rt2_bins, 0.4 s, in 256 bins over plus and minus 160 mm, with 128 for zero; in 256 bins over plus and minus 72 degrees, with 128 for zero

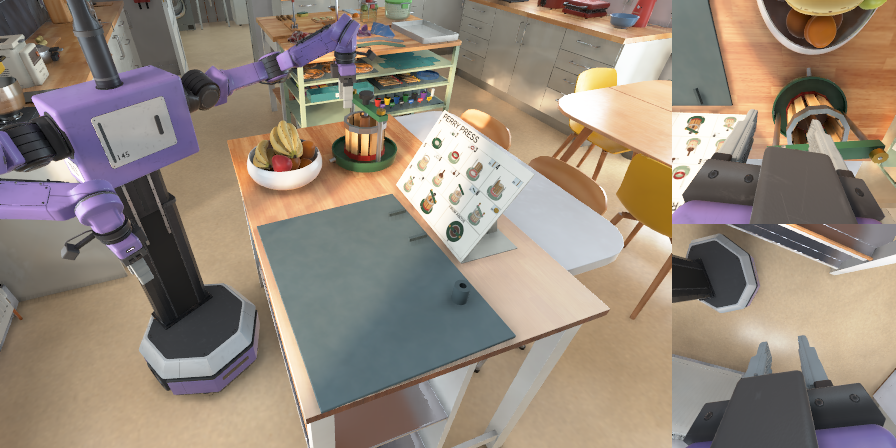R 441 -214 1033, 0 8 -100, 100 0 0, 38. L 391 581 1188, 0 1 -100, -78 63 1, 69. Base. Camera 1188 -368 1674, -51 58 -64, 75 66 -1

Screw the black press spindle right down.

0 128 128 128 128 128 128 152 139 53 128 129 128 131 68 128 128 128
